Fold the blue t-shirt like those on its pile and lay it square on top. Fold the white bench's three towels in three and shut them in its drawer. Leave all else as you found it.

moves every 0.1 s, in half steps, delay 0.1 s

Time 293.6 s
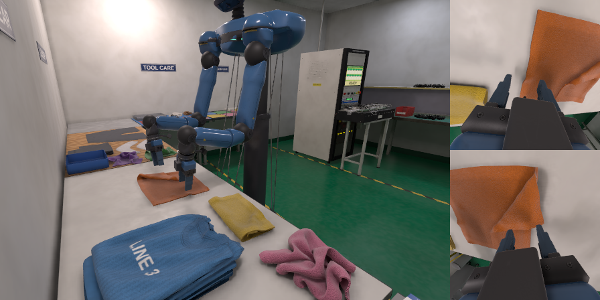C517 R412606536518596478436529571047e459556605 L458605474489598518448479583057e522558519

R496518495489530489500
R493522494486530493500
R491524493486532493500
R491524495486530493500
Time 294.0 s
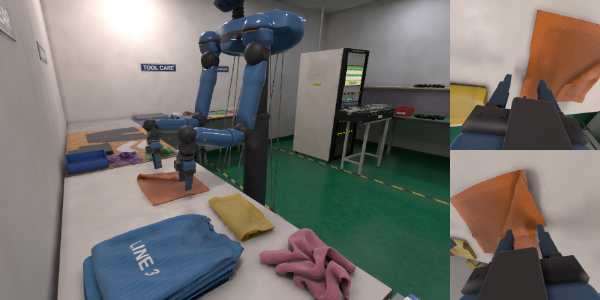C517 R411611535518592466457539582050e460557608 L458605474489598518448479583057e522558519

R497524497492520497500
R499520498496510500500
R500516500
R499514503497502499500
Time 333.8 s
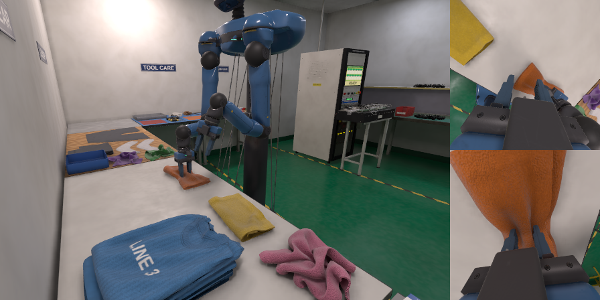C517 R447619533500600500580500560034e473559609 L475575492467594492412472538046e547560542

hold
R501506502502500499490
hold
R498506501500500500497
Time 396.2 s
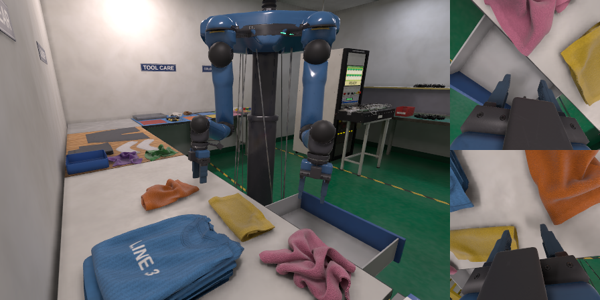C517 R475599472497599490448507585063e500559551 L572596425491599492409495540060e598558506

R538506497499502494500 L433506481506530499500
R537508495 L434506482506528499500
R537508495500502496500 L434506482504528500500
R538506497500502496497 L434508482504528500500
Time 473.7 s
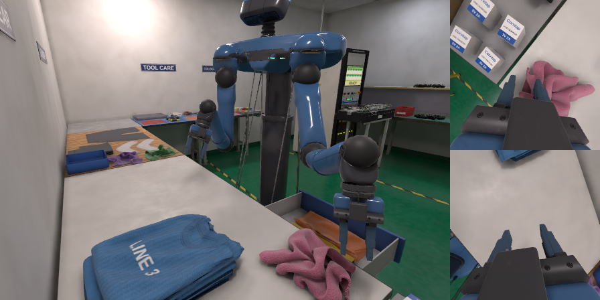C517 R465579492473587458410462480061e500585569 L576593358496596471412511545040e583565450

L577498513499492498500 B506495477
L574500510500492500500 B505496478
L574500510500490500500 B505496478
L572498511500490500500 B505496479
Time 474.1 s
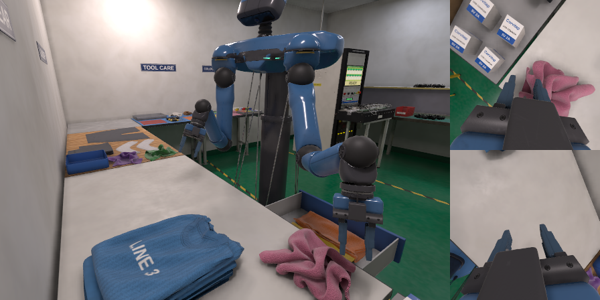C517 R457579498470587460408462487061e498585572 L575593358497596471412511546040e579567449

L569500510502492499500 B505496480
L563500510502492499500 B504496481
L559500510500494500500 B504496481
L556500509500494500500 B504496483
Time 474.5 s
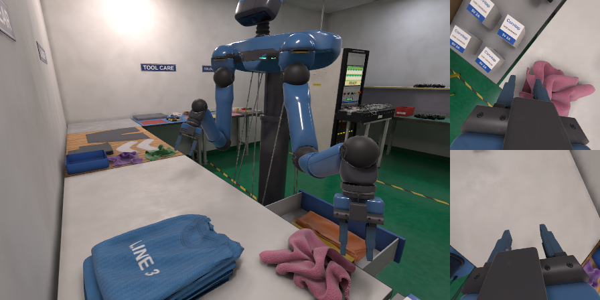C517 R451579504467587462408462493061e496585575 L575593358497596471412511545040e575568449

L553498508499494498500 B504497484
L549498508499494498500 B503498486
L544500505500494500500 B503498487
L536500504500496500500 B503498489
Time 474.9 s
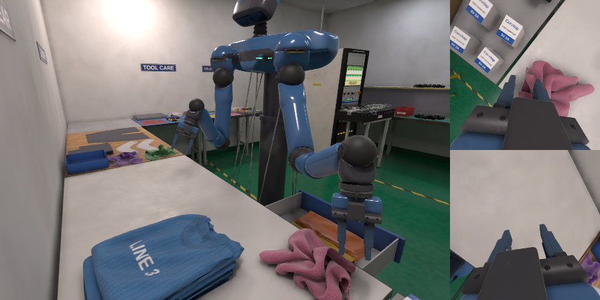C517 R446579509466587464408462497061e495585578 L575593358497596471412511546040e572568449

L532500504500496500500 B502498491
L526500504500496500500 B502498493
L519498503 B501498494
L512498502 B501499495
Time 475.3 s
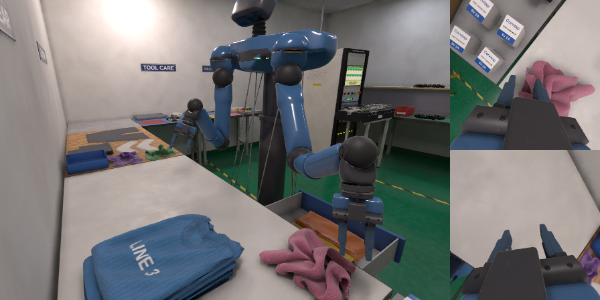C517 R443579512464587465407462500061e494585580 L575593358497596471412511546040e570569448

L507500501
L504500500500498500500
hold
hold
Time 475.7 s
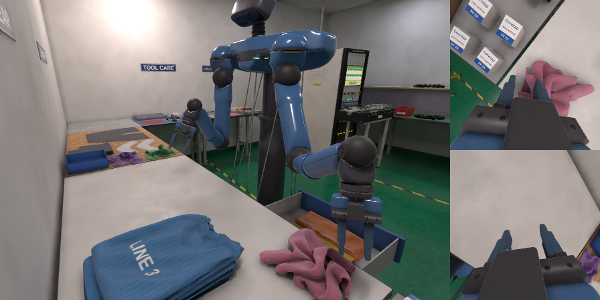C517 R443579513464587465408462501061e494585580 L575593358497596471412511546040e570569448

hold
L512516497508498499491
L524534494517496499482
L524538494519494498500
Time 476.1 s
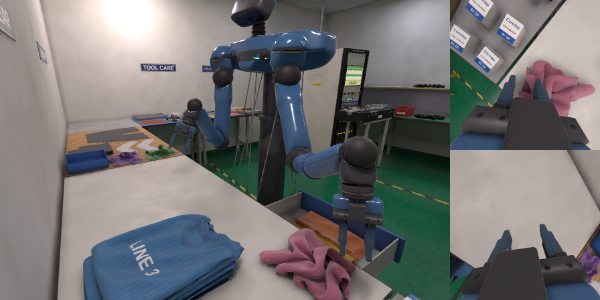C517 R443579513464587465408462501061e494585580 L576595358497596473411510545040e570568447

L520536496519494498473
L514534498519494498500
L511530500519494498487
L506526499519496498500
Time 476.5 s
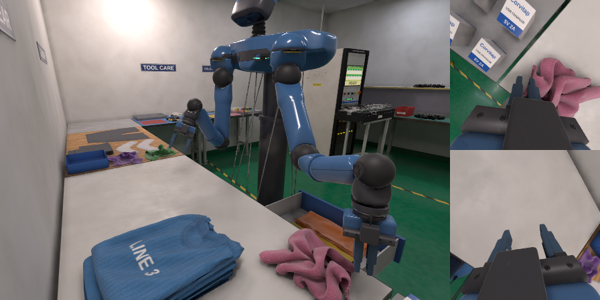C517 R443579513464587465408462501061e494585580 L581603357499599488409504542013e572563441

L504524500517496499500
L498522501512496502500
L493522503503498503500
L487518505502500504500
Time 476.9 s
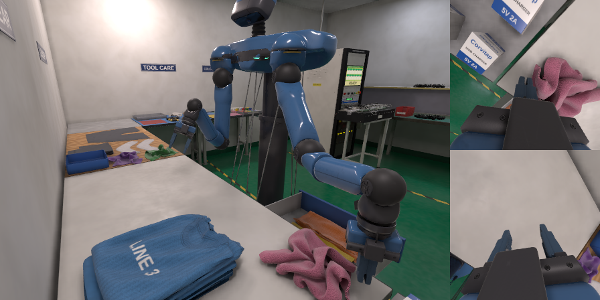C517 R443579513464587465408462501061e494585580 L581609357500600501408499539004e572557435

L483514507502500504500
L482510508501500506500
L480508509501500508500
L480506509504500509500
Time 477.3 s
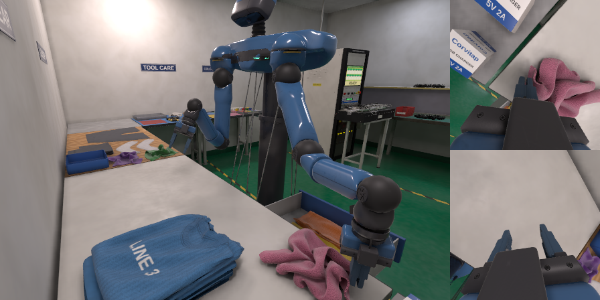C517 R443579513464587465408462501061e494585580 L578613358496600502408496539004e572558436

L482506508504500509500
L487510505504500509500
L493516505503500507500
L495518504503500507500
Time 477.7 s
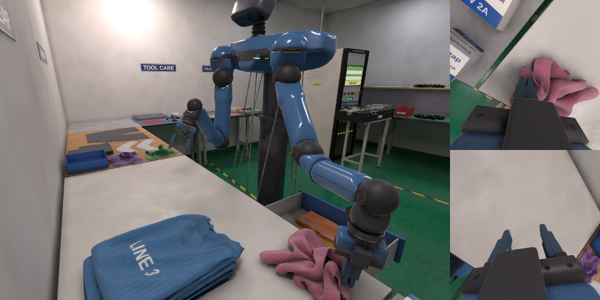C517 R443579513464587465408462501061e494585580 L574615360489599505409488539004e572558436

L497520503504500509500
L500516500503500507500
L500514500502500504500
L499514498502500504500
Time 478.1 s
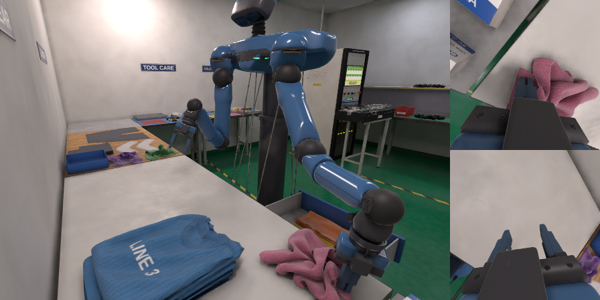C517 R443579513464587465408462501061e494585580 L573619360484598507410482539004e573557435

L500512500502500504508
L500506500
hold
hold
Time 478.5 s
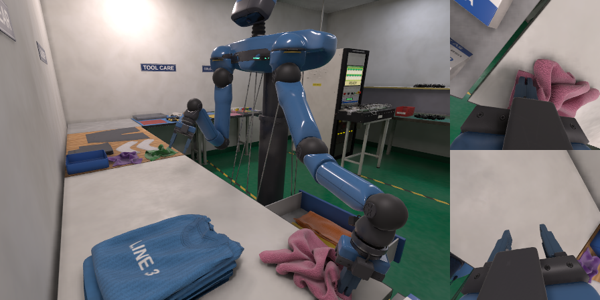C517 R443579513464587465408462501061e494585580 L573621360481598508410480539004e574555434

L501506502
hold
L501506502500500500512
L497506503
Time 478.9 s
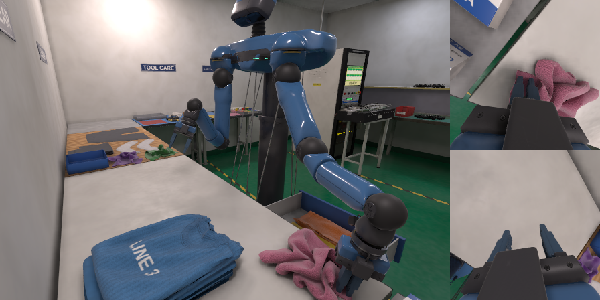C517 R443579513464587465408462501061e494585580 L573620360481598508410480539017e574555434

L492506506500500500512
L488506507501500497500
L488508507500500496512
L486506508497500493500
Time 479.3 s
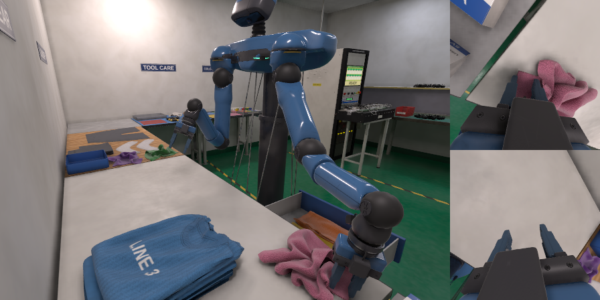C517 R443579513464587465408462501061e494585580 L572620361483598507410481539040e573557435

L485504506496500491511
L488506507496500491500
L487504505497500493511
L487504505498500494500
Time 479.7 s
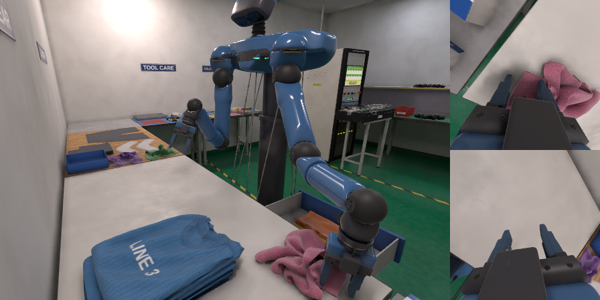C517 R443579513464587465408462501061e494585580 L569620362489599504409488539062e570560438

L487504505498500494500
L488506507499500494500
L488502507499500494500
L491490504498500494500
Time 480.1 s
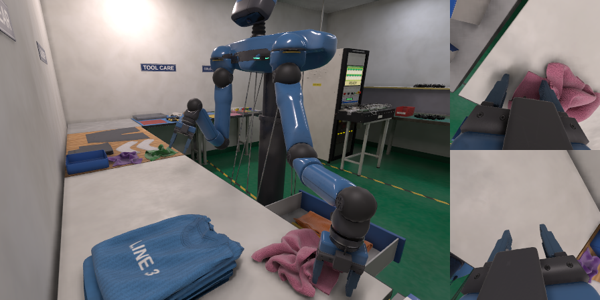C517 R443579513464587465408462501061e494585580 L567620363492600504408491539066e568562440

L496476502498500494497
L500466500497500493500
L500462500497500493494
L501460502497500493500
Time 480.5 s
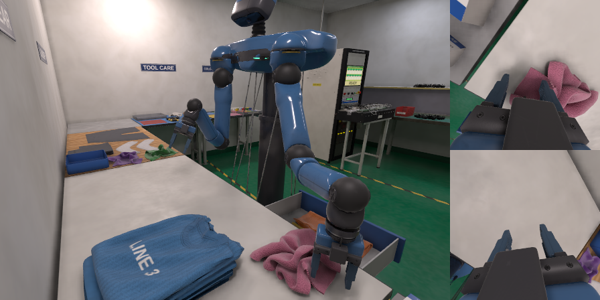C517 R443579513464587465408462501061e494585580 L566614363497600501408496539066e566564442

L501464502498500494500
L500480500
L500494500
hold
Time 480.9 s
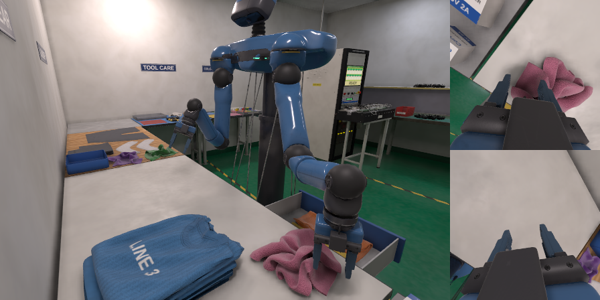C517 R443579513464587465408462501061e494585580 L566608363500600500408500539060e565564442

hold
hold
hold
L501496497500516500500
L501492497500532500500
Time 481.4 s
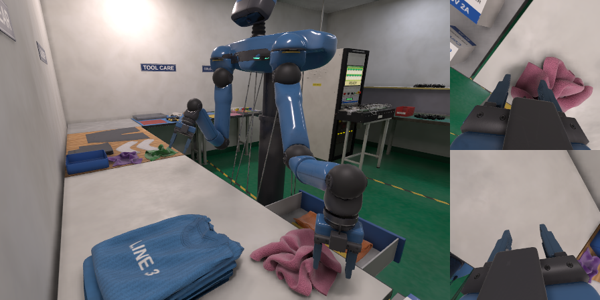C517 R443579513464587465408462501061e494585580 L566608363500600500409500541060e565564442

L501490497499538498500
L503490497499538498500
L501492497500536500500
L501494497500536500497
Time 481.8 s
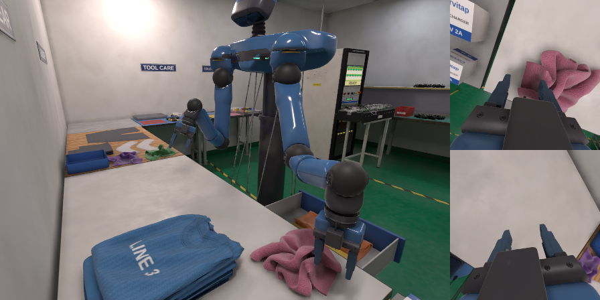C517 R443579513464587465408462501061e494585580 L566606362500600500424500565060e565563441

L501496497500536500500
L502496499500536500500
L502498499500536500500
L500498500500536500500
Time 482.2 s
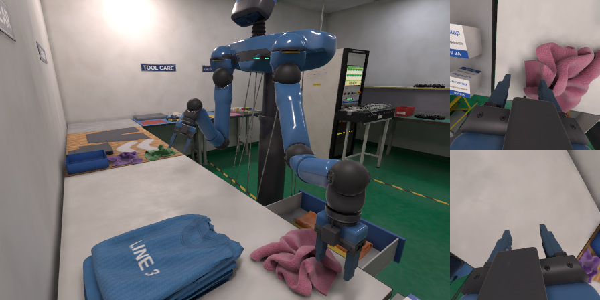C517 R443579513464587465408462501061e494585580 L567606362500600500445500584057e566563441

L500498500500536500500
L499498498500536500500
L499500498500536500500
L498502501500538500500
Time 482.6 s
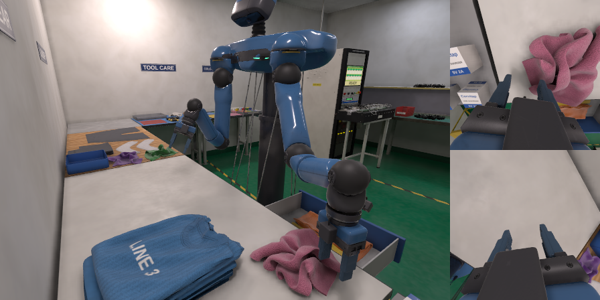C517 R443579513464587465408462501061e494585580 L567605362500600500471500596057e566562440

L498504501500538500500
L496504500500536500497
L496506500500536500497
L496508502500538500497
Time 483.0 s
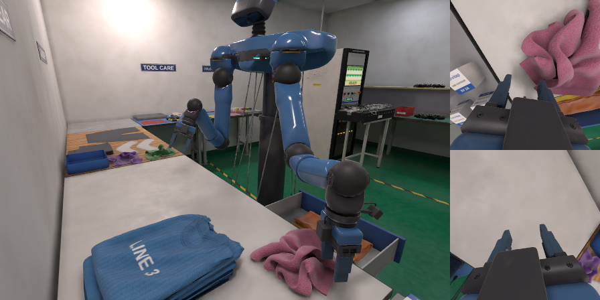C517 R443579513464587465408462501061e494585580 L566606362500600500500500600057e565562440

L496508502500538500500
L496508500500536500500
L494510501500536500500
L494512502500538500500
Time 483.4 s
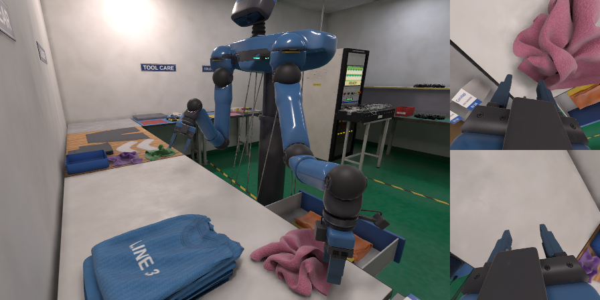C517 R443579513464587465408462501061e494585580 L565608362500600500529500596054e565563441

L494512502500538500500
L496512502500536500500
L496514502500536500500
L497516503500534500500
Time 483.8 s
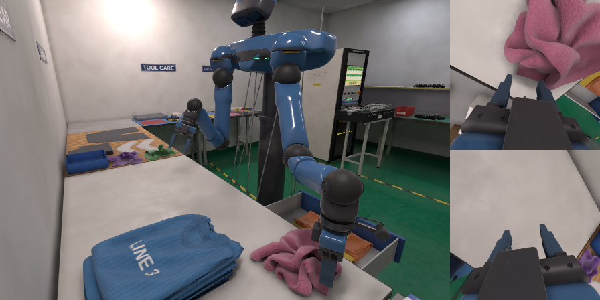C517 R443579513464587465408462501061e494585580 L564611362500600500555500584054e564563441

L499520507498520501500
L499524509498506501500
L502526510
L504526509500500500500
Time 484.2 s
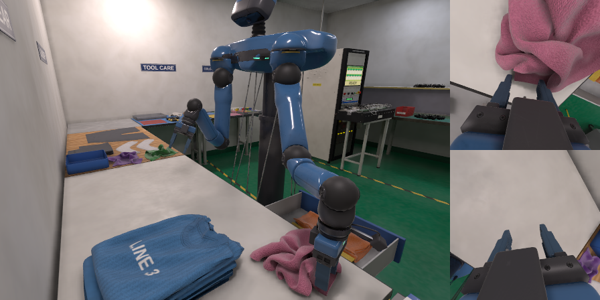C517 R443579513464587465408462501061e494585580 L564616364500600500565501576054e564565443

L503522507
L504516505
L504512505
L502508504
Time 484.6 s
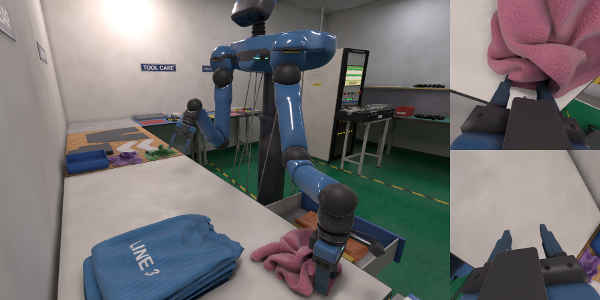C517 R443579513464587465408462501061e494585580 L564621365500600500565500576054e565566445

hold
L501504502500500500490
L501504502500500500490
L501504502502500499490
hold
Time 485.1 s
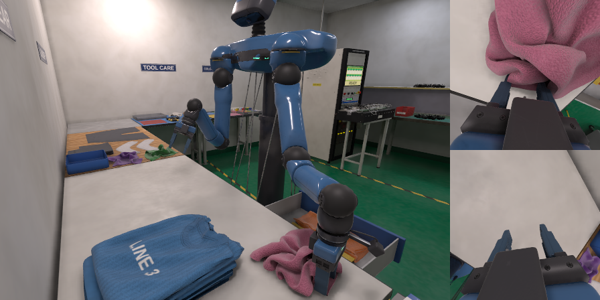C517 R443579513464587465408462501061e494585580 L565621365500600499566500576054e565567445

hold
L500504500
L500504500500500500495
L503504501
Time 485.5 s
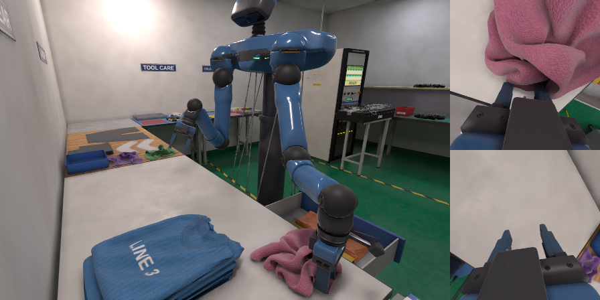C517 R443579513464587465408462501061e494585580 L565621365500600500566500576039e565566445

L504504505500500500493
L505504507
L505504507500500500493
L508504508
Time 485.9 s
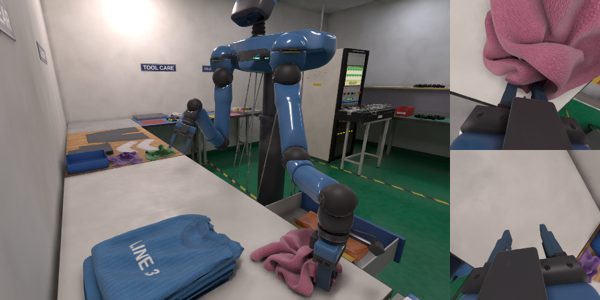C517 R443579513464587465408462501061e494585580 L565621366500600500566500575026e565567446

L507504506501500502494
L505504507
L506504508500500500493
L506504508
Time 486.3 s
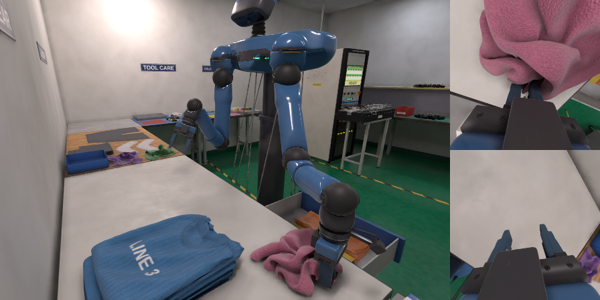C517 R443579513464587465408462501061e494585580 L566621367500600500566500575013e566568447

L505504507500498500494
L505504507500498500494
L506506508502500499500
L508506508
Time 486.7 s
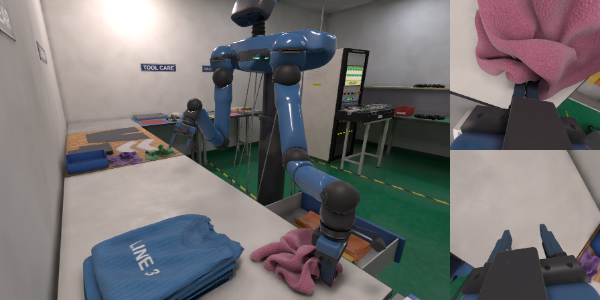C517 R443579513464587465408462501061e494585580 L567621369500600499565501576007e566569449

L508506508
L505506507
hold
hold
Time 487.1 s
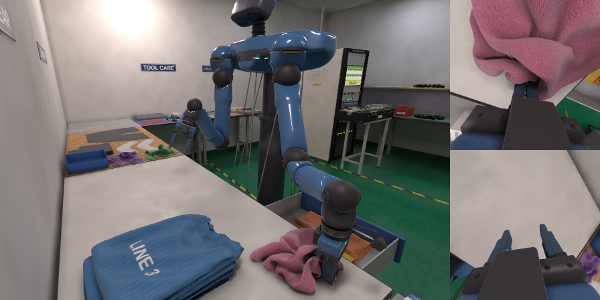C517 R443579513464587465408462501061e494585580 L568621370500600499565501576007e566569449

hold
R500498500 L502504504
R500490500e500490500 L502496504e499492503
R502478499e500478500 L501486502e501480502
R502470499e501468502 L501474502e500468500
R500462500e500462500 L501462502500500500490e500462500
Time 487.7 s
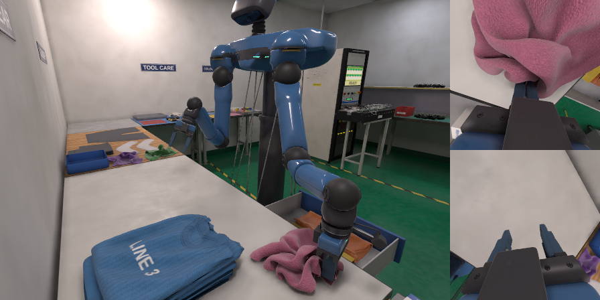C517 R443576513464587465408462501061e494583580 L569619370500600500565500576006e566567450

R498454501e498458496 L500452500e500458500
R500446500e493458490 L500446500e499458498
R500452500e495460493 L500450500e499458498
R500460500e500460500 L500458500e499460498
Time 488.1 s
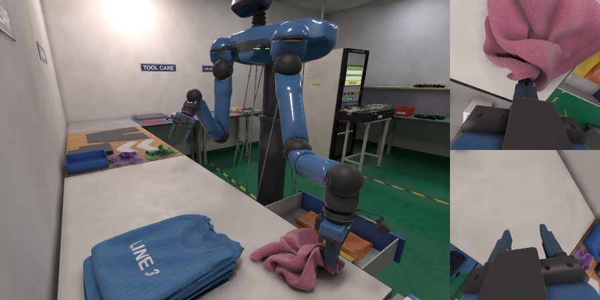C517 R443566513464587465408462501061e493574579 L569609370500600500565500576005e566559450

R500462500e501460502 L500460500e500460500
R500462500e502460504 L500462500e500460500
R500462500e501460502 L500462500e500460500
R501460502e500460500 L500458500e499460498
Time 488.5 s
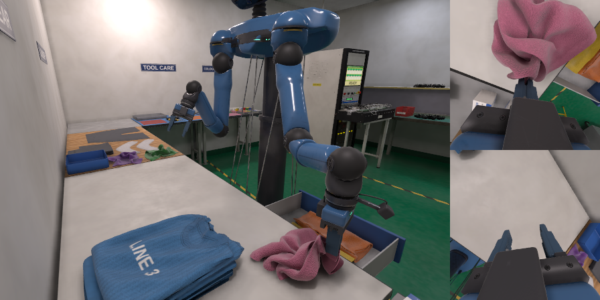C517 R443557513464587465408462501061e493565579 L569600370500600500565500576005e566549450

R501460502e500460500 L500460500e500460500
R500460500e500460500 L500460500e500460500
R500462500e501460502 L500462500e500460500
R500460500e500460500 L500460500e500460500
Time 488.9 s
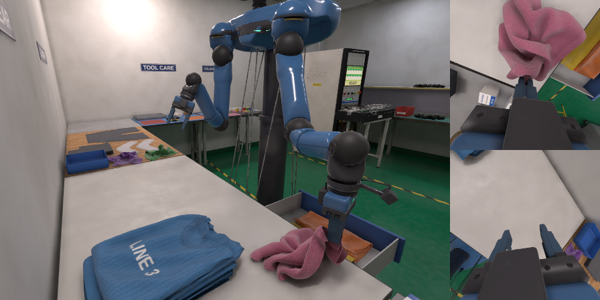C517 R443548513464587465408462501061e493556579 L569591370500600500565500576005e566541450

R500460500e500460500 L500460500e500460500
R500460500e500460500 L500460500e500460500
R500460500e500460500 L501460502e500460500
R500458500e500460500 L501458502e500460500
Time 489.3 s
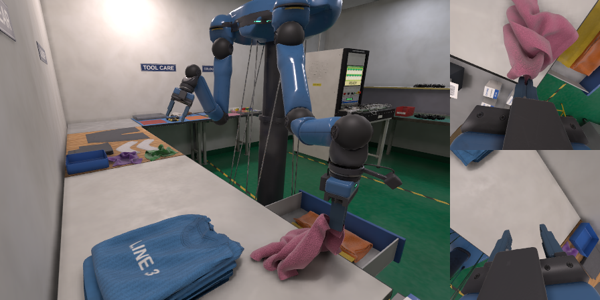C517 R443539513464587465408462501061e493547579 L569582370500600500565500576005e566532449

R500460500e501460502 L500460500e500460500
R501460502e501460502 L500460500e500460500
R501462502e501460502 L500460500e500460500
R500466500e502460506 L500464500e500460500
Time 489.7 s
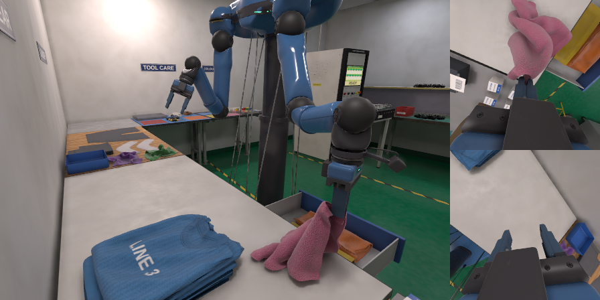C517 R443530513464587465408462501061e493538579 L569573370500600500565500576005e566522450

R500474500e507462510 L500474500e500462500
R500484500e506476508 L501486502e500476500
L501494502
L500498500
